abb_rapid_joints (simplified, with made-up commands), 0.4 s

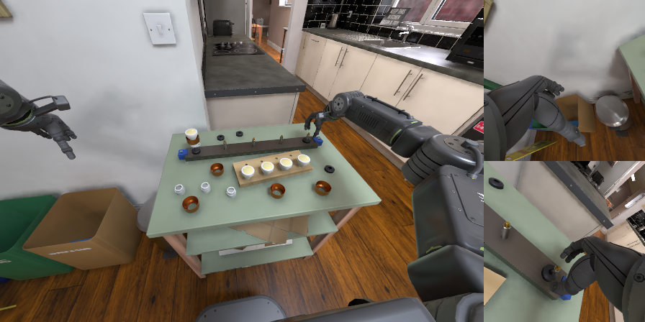R joints 87 51 -88 57 88 -51 4, 679 -404 83, 1 3 -100, 100 5 1, 48, tips 12 9 104, 20 70 106, 5 69 105, -8 34 55, -18 34 49. L joints 143 66 -132 106 77 -75 66, 527 380 222, 0 0 -100, -88 -48 0, 81, tips 13 10 103, 18 -89 104, 3 -90 105, -11 -90 102, -24 -88 86. Torso joints 595. Base. Head -9 44. Camera 135 -12 489, 70 -11 -70, -15 -99 0
T_ROB_R: MoveAbsJ [87.4,51.0,-88.5,57.4,88.0,-50.7,4.2], v10, fine, tool0;
T_ROB_R: g_MoveTo 47.6;
T_ROB_R: Set_thumb [12.2,9.1,104.3];
T_ROB_R: Set_index [20.0,69.7,105.7];
T_ROB_R: Set_middle [5.3,68.9,104.9];
T_ROB_R: Set_ring [-8.4,34.3,54.8];
T_ROB_R: Set_little [-17.9,33.8,49.0];
T_ROB_L: MoveAbsJ [142.5,65.8,-132.0,106.2,77.1,-74.9,65.8], v10, fine, tool0;
T_ROB_L: g_MoveTo 80.6;
T_ROB_L: Set_thumb [12.6,10.3,103.3];
T_ROB_L: Set_index [17.7,-89.0,104.3];
T_ROB_L: Set_middle [3.3,-89.5,105.2];
T_ROB_L: Set_ring [-10.5,-90.1,102.1];
T_ROB_L: Set_little [-23.7,-87.9,85.7];
Set_torso [595.5];
Set_base [0.0,0.0,0.0];
Set_head [-8.7,44.4];

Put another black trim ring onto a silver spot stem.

T_ROB_R: MoveAbsJ [84.8,62.2,-82.7,68.5,99.9,-55.8,-19.9], v150, fine, tool0;
T_ROB_R: g_MoveTo 47.7;
T_ROB_R: Set_thumb [12.3,9.6,104.3];
T_ROB_R: Set_index [20.0,69.9,105.7];
T_ROB_R: Set_middle [5.3,69.0,104.9];
T_ROB_R: Set_ring [-8.5,34.3,55.2];
T_ROB_R: Set_little [-18.0,32.8,49.9];
T_ROB_L: MoveAbsJ [142.5,65.7,-132.0,106.2,77.1,-74.8,65.8], v10, fine, tool0;
Set_base [0.0,-0.1,0.0];
Set_head [-8.8,44.5];
